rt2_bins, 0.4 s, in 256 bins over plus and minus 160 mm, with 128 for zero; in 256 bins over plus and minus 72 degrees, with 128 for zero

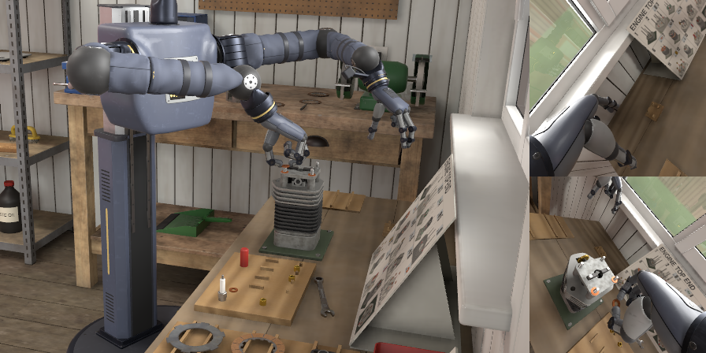R 524 -61 197, 1 0 -100, 60 80 0, 5, tips 18 32 107, 18 60 107, 6 45 65, -10 42 58, -22 41 52. L 555 331 208, -1 0 -100, -100 4 1, 94, tips 15 8 124, 24 -101 125, 6 -101 125, -10 -41 66, -21 -39 60. Base. Camera 1395 -1182 608, -61 74 -29, 76 65 4

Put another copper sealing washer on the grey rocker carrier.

0 92 186 137 129 128 139 249 127 127 128 128 129 129 128 127 130 128 128 130 128 127 130 128 128 128 128 128 128 6 128 128 128 128 128 128 128 128 128 128 128 128 128 128 128 128 128 128
